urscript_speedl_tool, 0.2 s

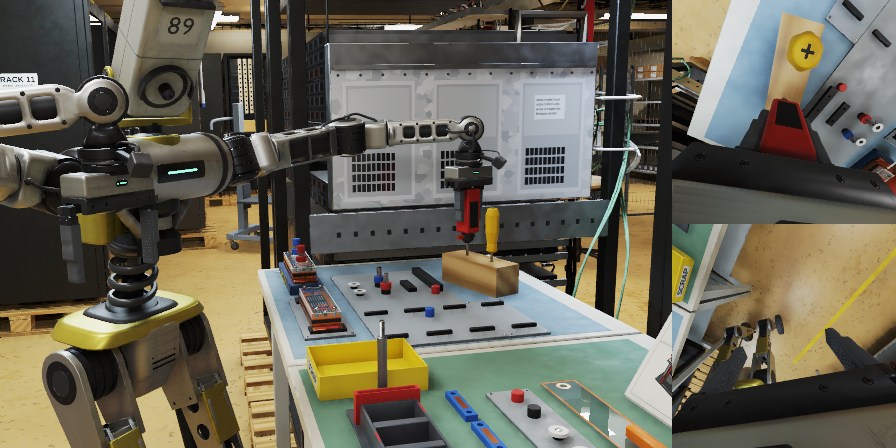R -294 194 838, 0 100 0, -52 0 -86, 110. L 315 262 1568, 0 100 0, -86 0 -50, 42. Base. Camera 424, 0 17 98, 100 2 0

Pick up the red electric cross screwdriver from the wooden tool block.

speedl(in_tool([0.000, 0.000, 0.000, 0.00, 0.00, 0.00]), a=5) # right
rq_move(0) # right
speedl(in_tool([0.002, 0.001, -0.147, 0.00, 0.00, 0.00]), a=5) # left
rq_move(181) # left
set_base([0.000, 0.000, 0.00])
